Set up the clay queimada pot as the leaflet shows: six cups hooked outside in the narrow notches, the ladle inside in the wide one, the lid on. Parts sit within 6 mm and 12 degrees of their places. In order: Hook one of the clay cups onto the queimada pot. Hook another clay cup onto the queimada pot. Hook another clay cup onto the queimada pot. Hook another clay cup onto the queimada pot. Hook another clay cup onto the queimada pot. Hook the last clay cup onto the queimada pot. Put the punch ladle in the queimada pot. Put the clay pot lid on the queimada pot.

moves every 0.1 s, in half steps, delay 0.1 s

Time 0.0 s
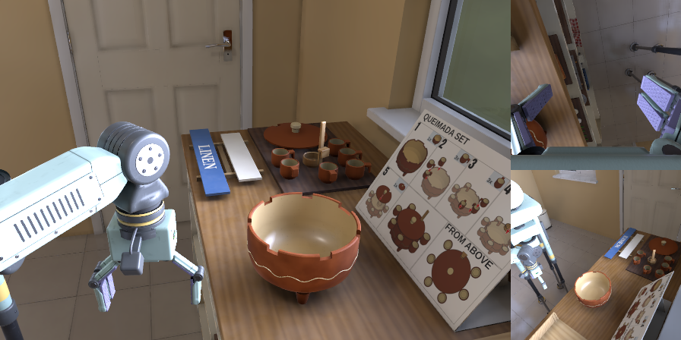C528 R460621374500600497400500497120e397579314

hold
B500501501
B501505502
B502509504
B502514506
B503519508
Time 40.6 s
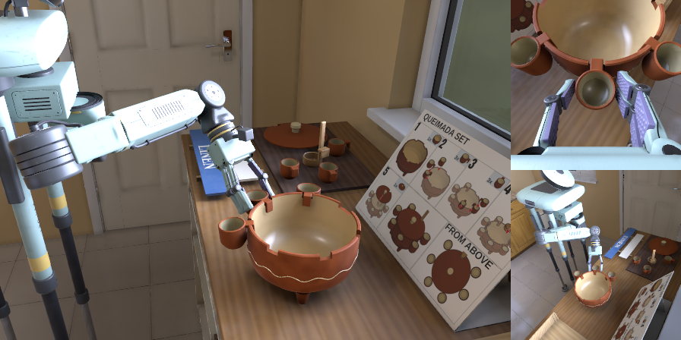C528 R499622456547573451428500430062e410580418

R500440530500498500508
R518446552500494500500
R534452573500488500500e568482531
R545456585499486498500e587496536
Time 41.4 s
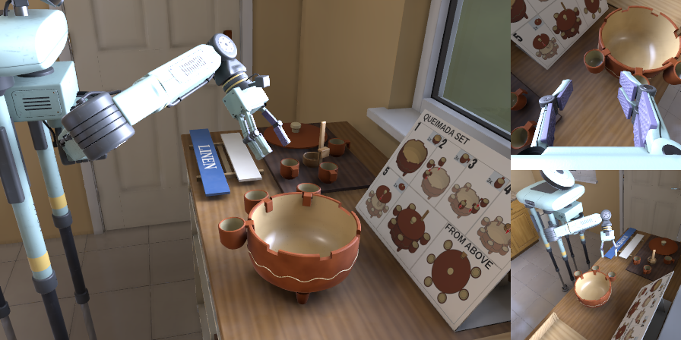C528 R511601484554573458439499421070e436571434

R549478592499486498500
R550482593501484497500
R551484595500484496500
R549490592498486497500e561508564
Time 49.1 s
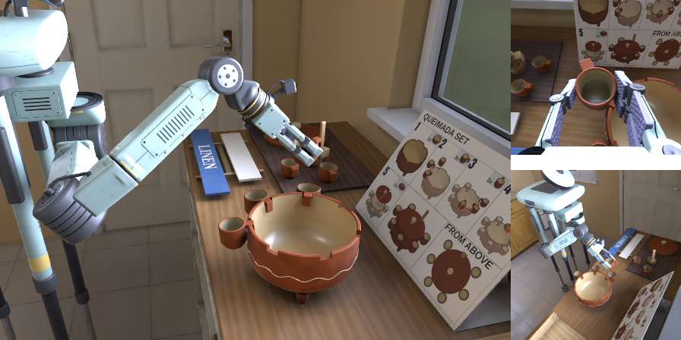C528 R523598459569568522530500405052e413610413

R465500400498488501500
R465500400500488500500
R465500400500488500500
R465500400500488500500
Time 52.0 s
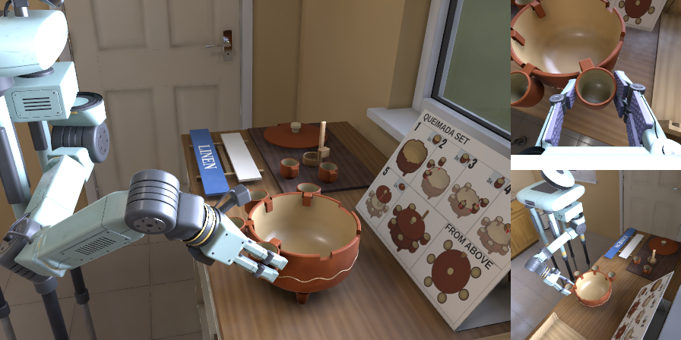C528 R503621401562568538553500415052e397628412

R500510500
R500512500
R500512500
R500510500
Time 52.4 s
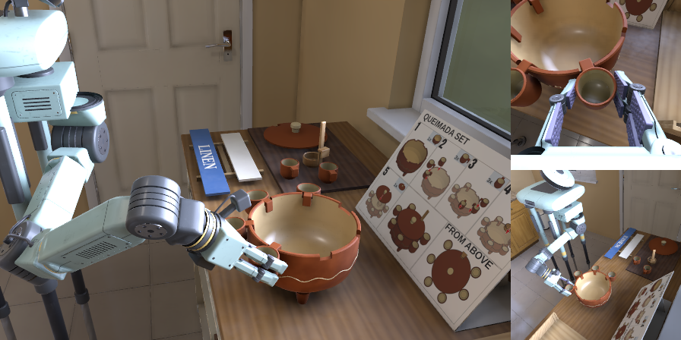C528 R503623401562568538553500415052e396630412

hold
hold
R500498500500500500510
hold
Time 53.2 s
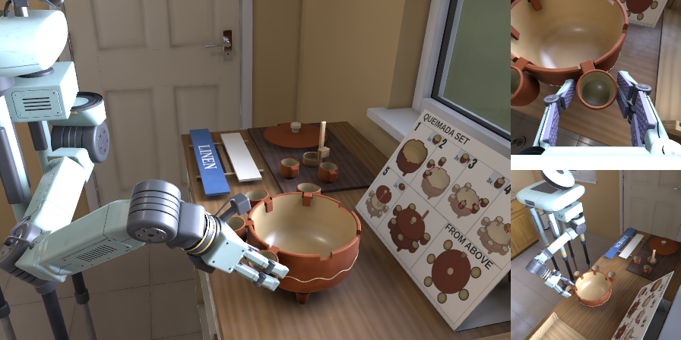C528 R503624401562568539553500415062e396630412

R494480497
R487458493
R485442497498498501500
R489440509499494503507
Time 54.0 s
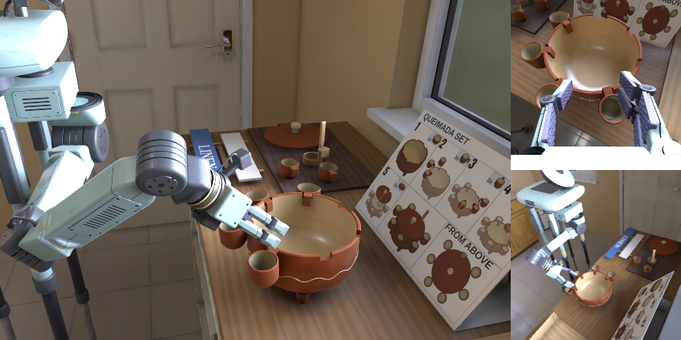C528 R503609416552571548568500426069e403619411

R521494607497464504500
R522496609497464504500
R522498609495464503500
R522498609495464503500e551476513
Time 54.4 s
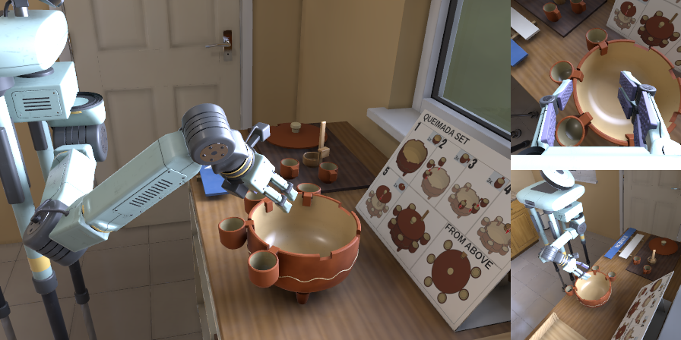C528 R507608440536574557585500447069e414617413

R520500606497466502500e546472513
R521500607497466502500
R522502609495466503500
R522502609495466503500
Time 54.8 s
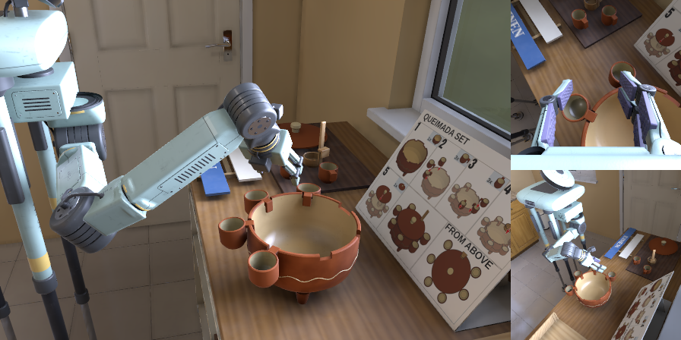C528 R512608463519577561596500471069e427612418

R521508607496466500500
R520512606496464500500
R520518606496464500500e565480542
R521522603496466500500e558472543
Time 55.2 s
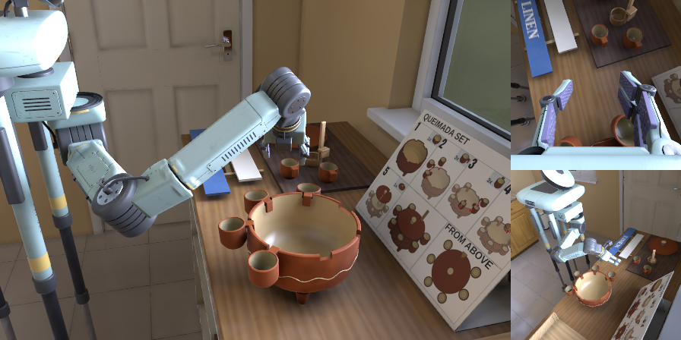C528 R517610487501579561600500498069e442609426

R520528601495466498500e562482550
R521536603495464498500e564494558
R522542600495464498500e566500564
R520542594495466498500e560506567
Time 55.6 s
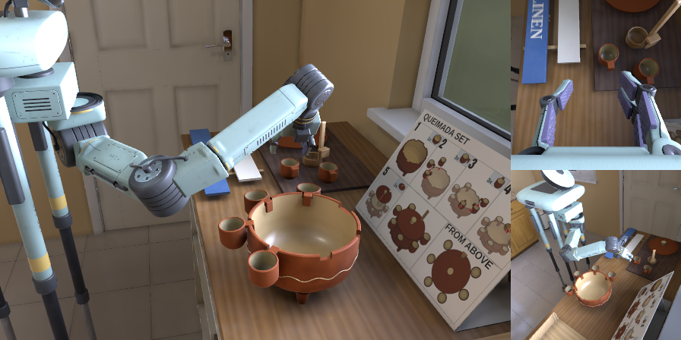C528 R521618509485582555597501525069e456606439

R518548593496466497500
R517554587495468496500
R513542564496476497500
R508528543496484497500
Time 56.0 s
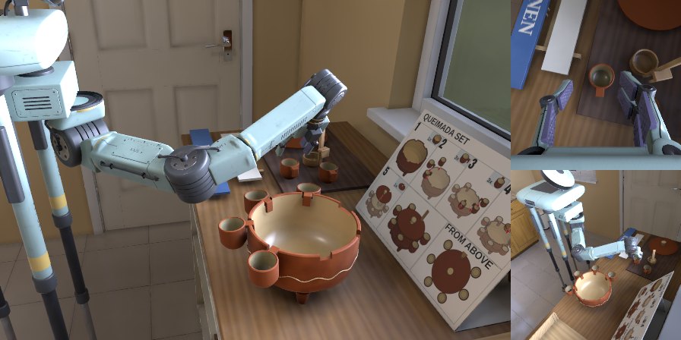C528 R525628527474584548588501547069e468608454

R506514522499492498500
hold
hold
hold
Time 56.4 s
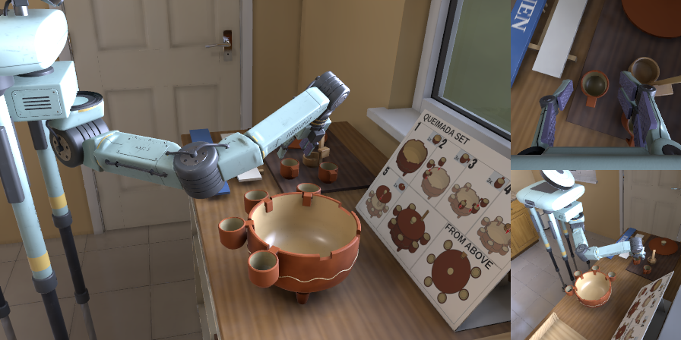C528 R525630530473584546587500550069e469608457

R497516502500498500500
R493532504500496500500
R494540506500496500500
R495540507
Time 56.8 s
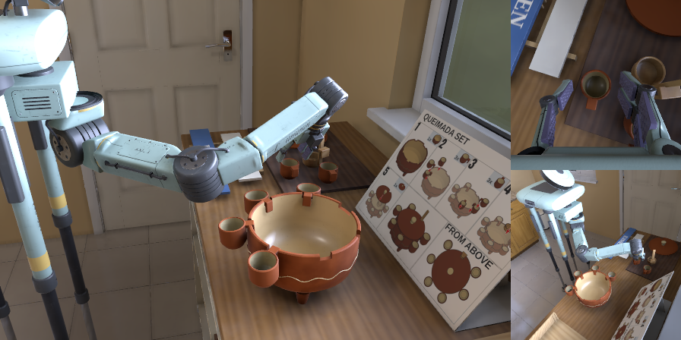C528 R524635530472584546585500552069e469612456

R495536507
R495532507
R496526505
R497520504
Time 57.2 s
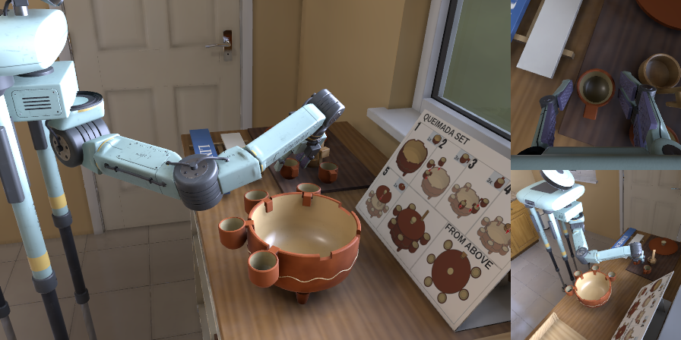C528 R523643532472584546585500552069e468616455

hold
hold
R500500500500500500477
hold
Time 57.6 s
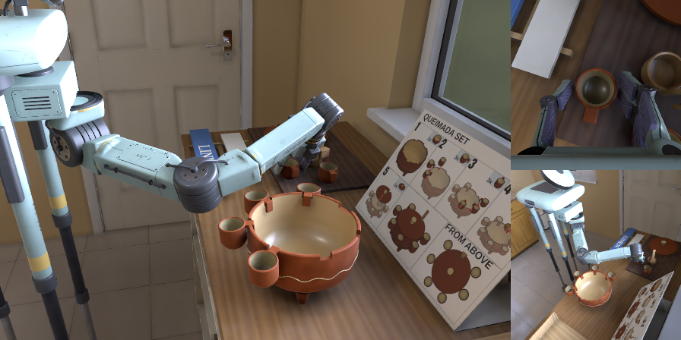C528 R523644532472584546585500552069e468617455

hold
hold
hold
hold
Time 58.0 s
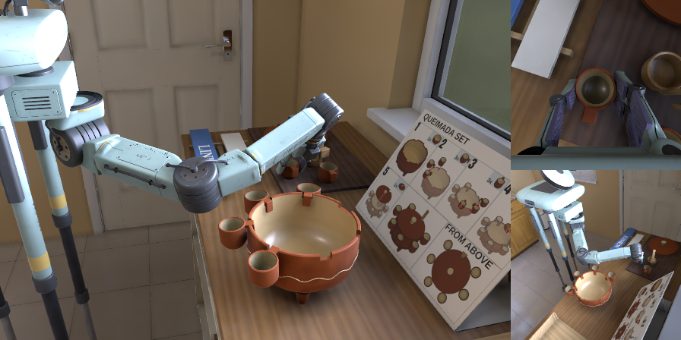C528 R523644532472584546585500552052e468617455

hold
R500500500500500500492
hold
hold
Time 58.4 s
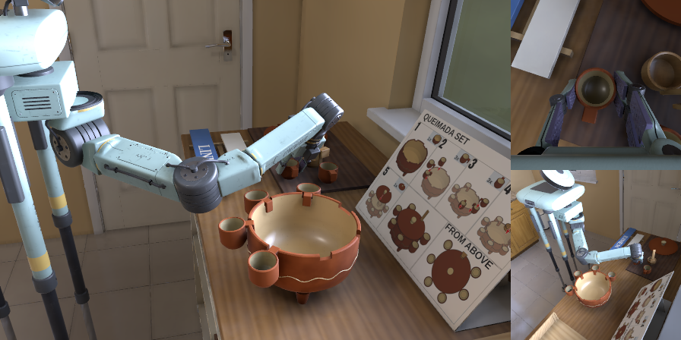C528 R523644532472584546585500552052e468617455

hold
R500500500500500500504
hold
hold
R500478500
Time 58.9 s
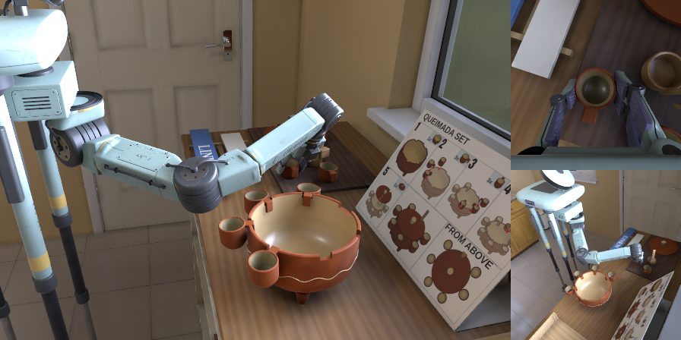C528 R523644532472584546585500552052e468617455

R502454499
R510442490499508498500
R521448477500516500500
R533454461500528500500
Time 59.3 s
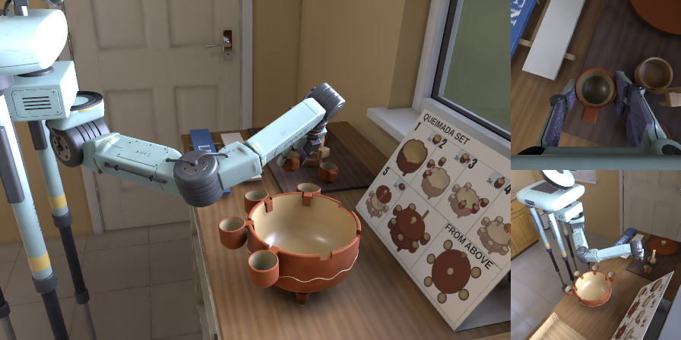C528 R525635531474585546587500548052e469611455

R542460451500534500500
R546464447500538500500
R548466446500538500500
R546468447502538499500
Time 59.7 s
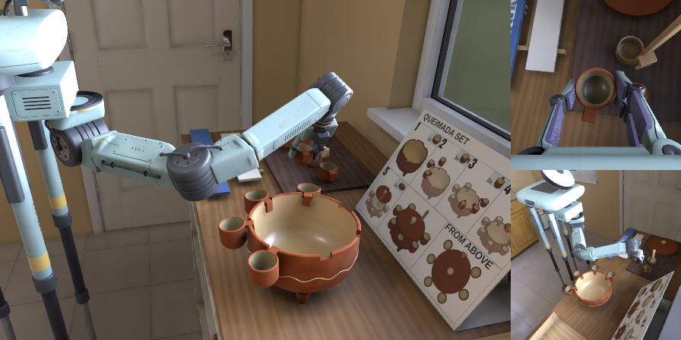C528 R534626520486585552597501524052e466605451

R543468446500538500500
R541470443499538498500
R538474442499538498500
R537474438500540500500
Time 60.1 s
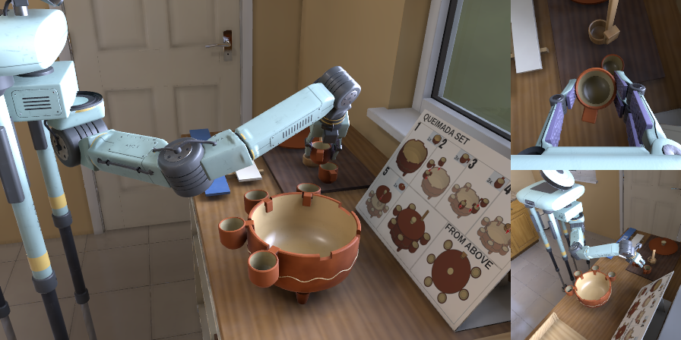C528 R543619508502585553600500496052e462601447

R534476438500538500500
R533478436499538498500
R530482435500538500500
R527484434500538500500
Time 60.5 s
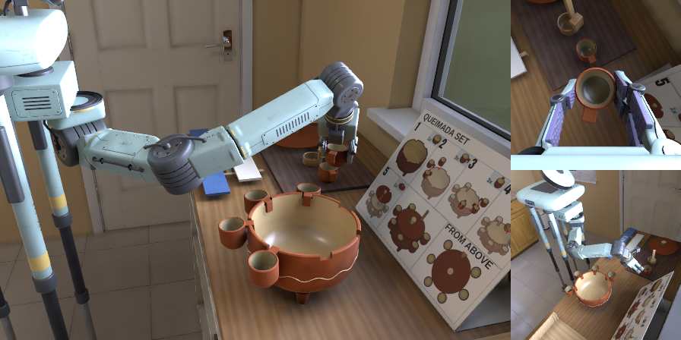C528 R551614494517584551595500468052e459597443

R525486431499538498500
R523486430499538498500
R519488427500538500500
R516490427500538500500
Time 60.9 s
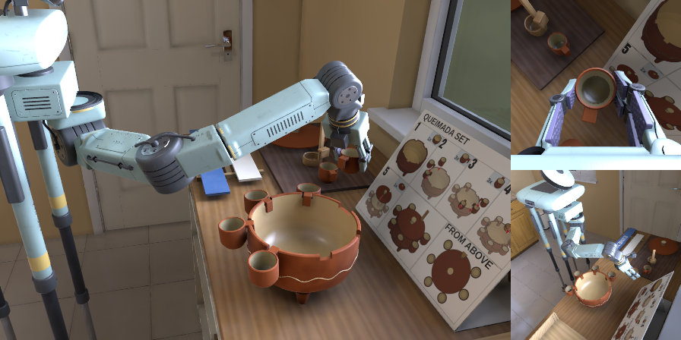C528 R556611479531584544581500442052e454595439

R515494425499538498500
R513496424499538498500
R510498423500538500500
R507498423500538500500
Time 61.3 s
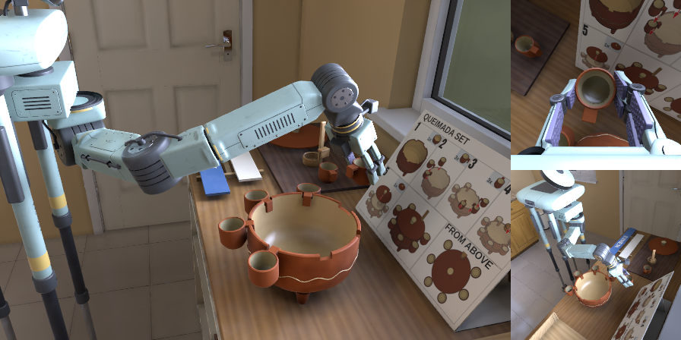C528 R559610462542584533561500421052e449593434

R506500421500538500500
R504500422500538500500
R504502425499538498500
R502504421499538498500
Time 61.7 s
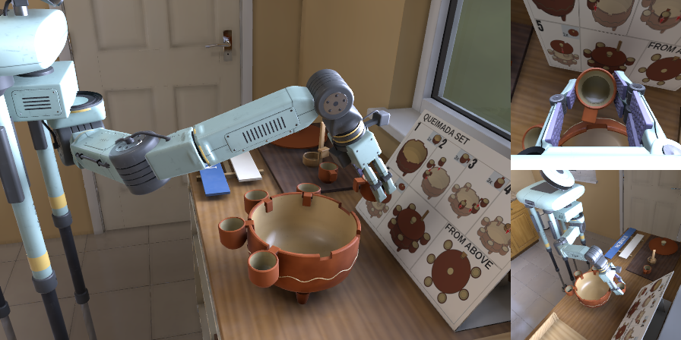C528 R560610445550584520536501407052e445591431

R498504423500538500500
R496506424500538500500
R493508430498536501500
R489512431498538501500
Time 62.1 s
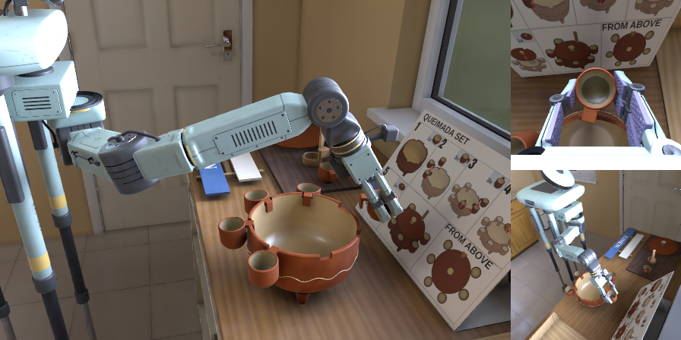C528 R560612428554584505508501400052e441590429

R484512435499536498500
R483514452499528498500
R484512472500518500500
R490506487500510500500
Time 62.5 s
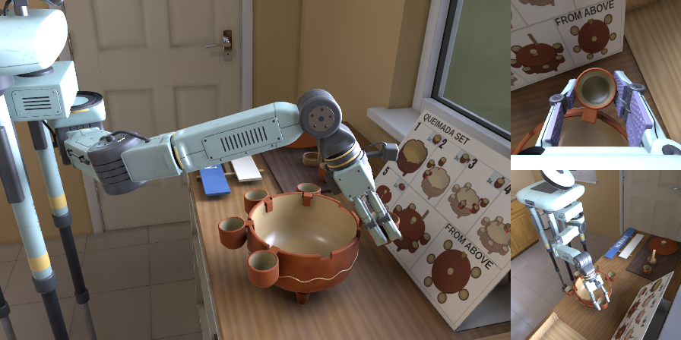C528 R557615416554584492485500401052e437589426

R497502495
hold
hold
R498500501
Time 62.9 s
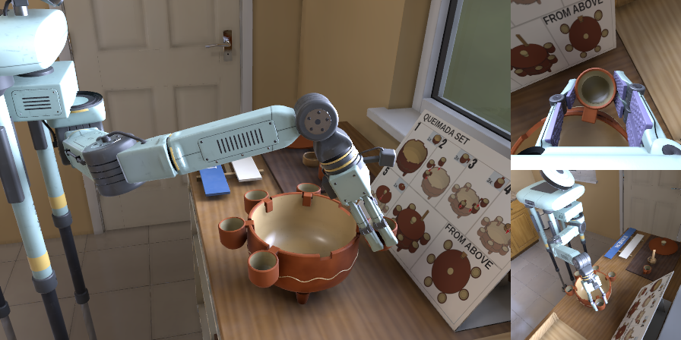C528 R556615415553584490482500402052e437589426

R497502502
R495506503
R495510503500498500500
R494510501
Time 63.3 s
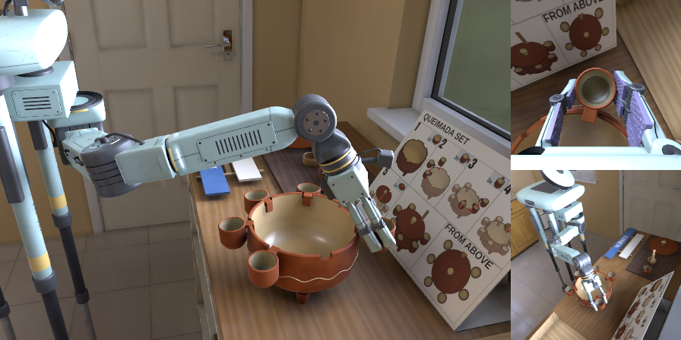C528 R555616416554584490482500402052e435590425

R496510500501498502500
R498510501
R498512501
R498512501
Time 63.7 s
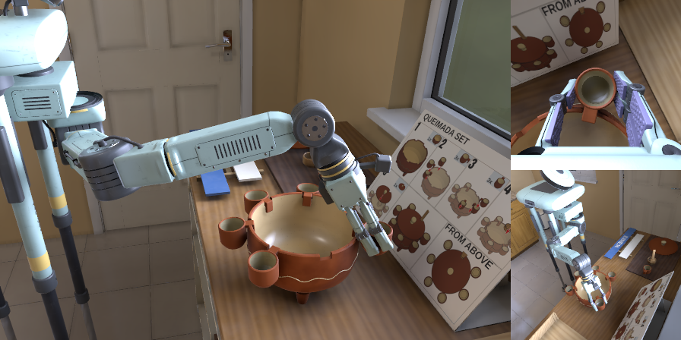C528 R554619416553584491483500401052e435591424

R497510499
R500510500
R500510500
R500512500
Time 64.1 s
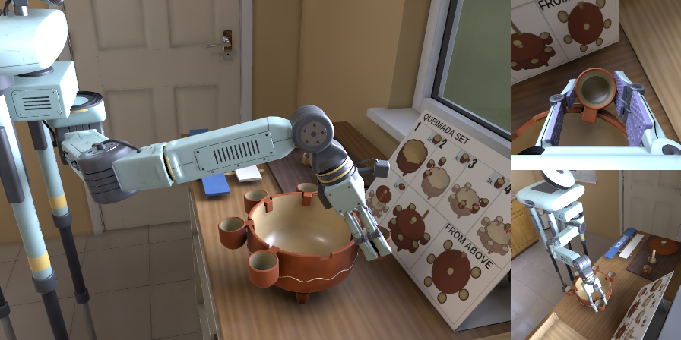C528 R554621416553584491483500401052e434592424

R500512500
R500512500
R500510500
R500506500
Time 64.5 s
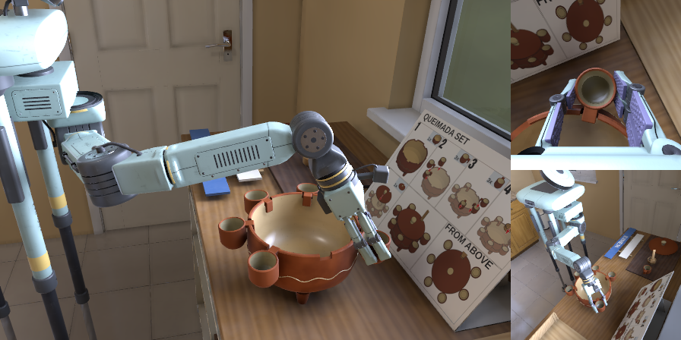C528 R554624416553584491483500401052e434594423

hold
hold
R500500500500500500510
hold
hold
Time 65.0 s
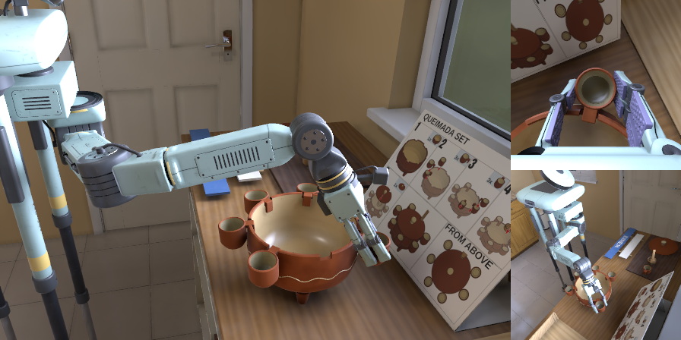C528 R554624416553584491483500401053e434594423

hold
hold
hold
R495480503
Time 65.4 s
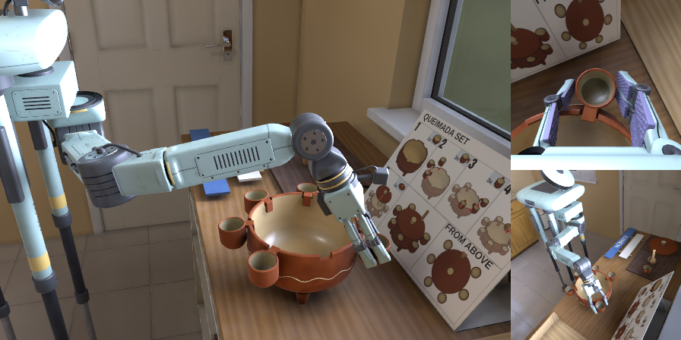C528 R554624416553584491483500401062e434594423

R489458504
R487446510500496500500
R488446520500492500508
R493460541500482500500
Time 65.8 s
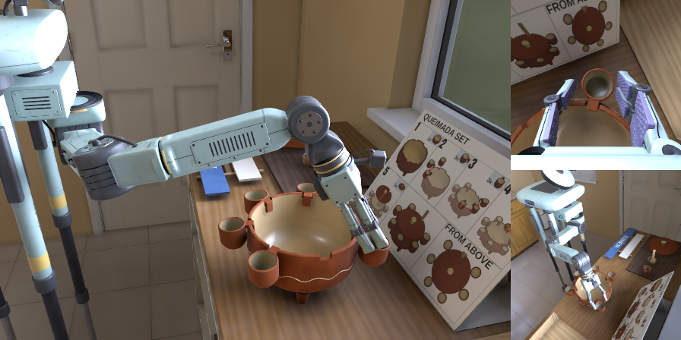C528 R552614418553584493486500401062e433589424

R497478557499470503500
R501488568499464503500
R502490572501464502500
R501490575501464502500
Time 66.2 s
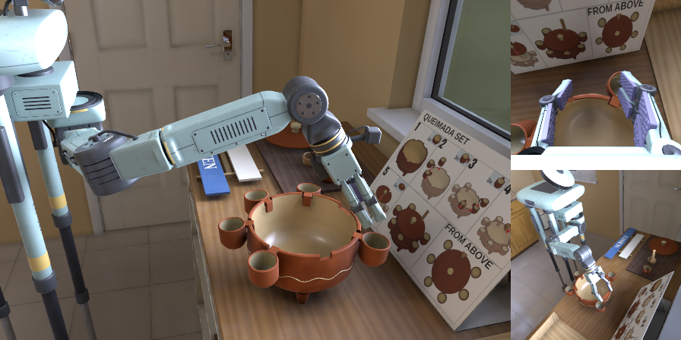C528 R552610433553585506511500401070e434589425

R501492571499464503500
R502494572499462503500
R501494575500462504500
R501496575500464504500
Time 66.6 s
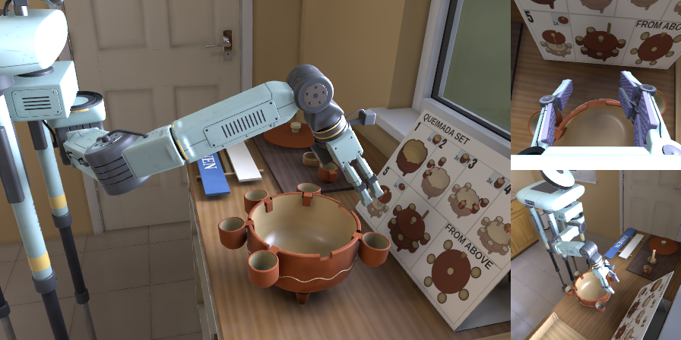C528 R552608448547586519538500408070e439589428

R500496573499464503500
R500496573500464500500
R501496571501464502500
R500498573499464503500
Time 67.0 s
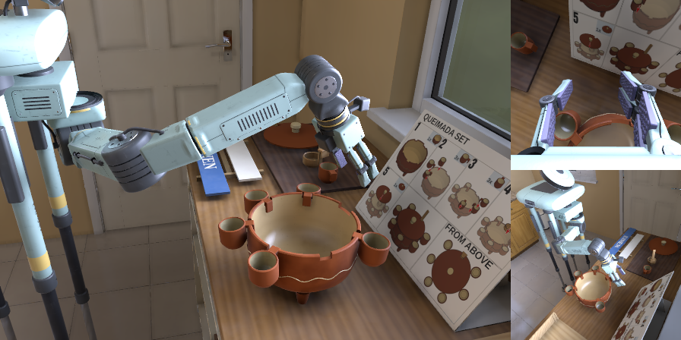C528 R552607465539587531562500421070e446590432

R500500573498464501500
R500502573498464501500
R502504572498464501500
R501510571499464503500
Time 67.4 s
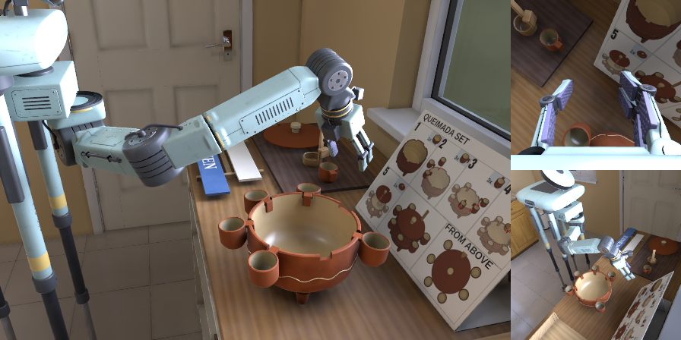C528 R552608481529588539581500441070e453590439

R500514569499464503500
R500518566498464501500
R499522564497462499500
R499526564498464501500
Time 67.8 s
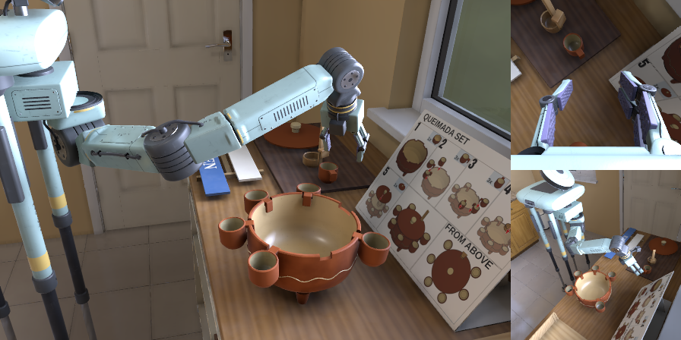C528 R552612495516588544594500466070e461592447

R498528563497464502500
R499530560497464499500
R499534560497464499500
R499538560498464501500
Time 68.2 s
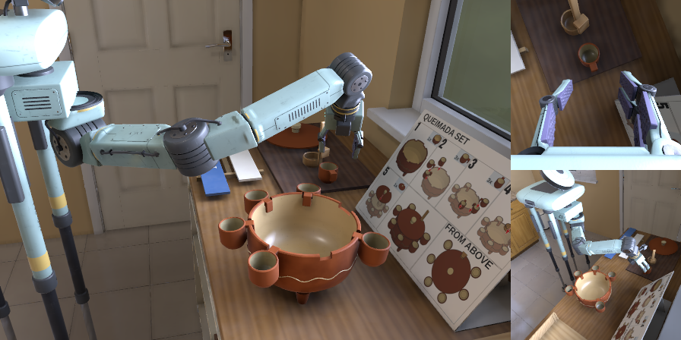C528 R551618509503589545600500493070e468595457

R500538557498466501500
R501540555497466499500
R499538551497466499500
R500532541497474499500
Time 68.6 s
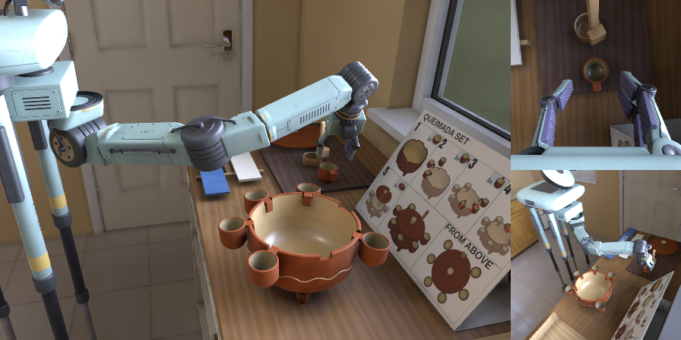C528 R551627521491590543598500520070e474598469

R500522528499482498500
R500510512
R499502503500498500500
hold
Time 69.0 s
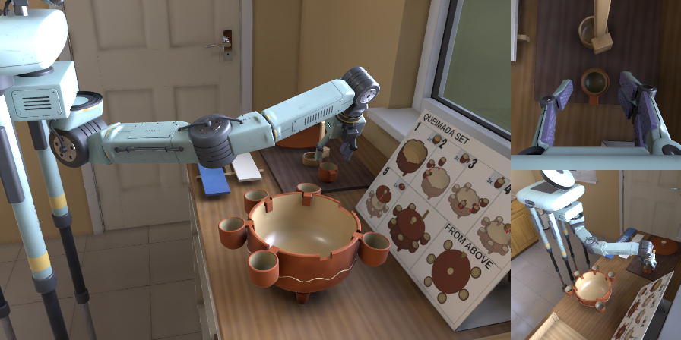C528 R551630525488590541596500528070e475599473

hold
R499516503500496500500
R497532504500492500500
R497540506500494500500
R497540506
